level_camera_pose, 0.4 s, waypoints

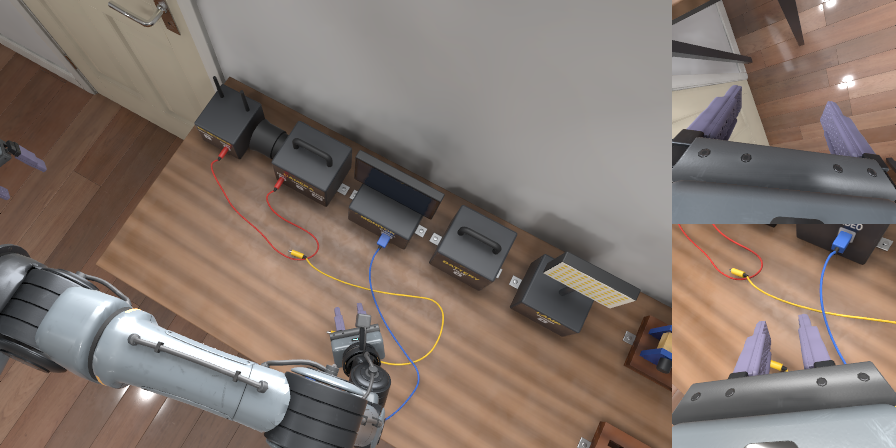R 19 1134 146, -13 69 71, 98 -1 19, 35. L -695 1127 439, 32 94 -8, -81 23 -53, 94. Base. Camera 2110, -1 96 28, 100 1 0
R505784287487569571598499519035 L326782360532594492419523447094 B500500500

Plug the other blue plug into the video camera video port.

R497785267458571557580500559035
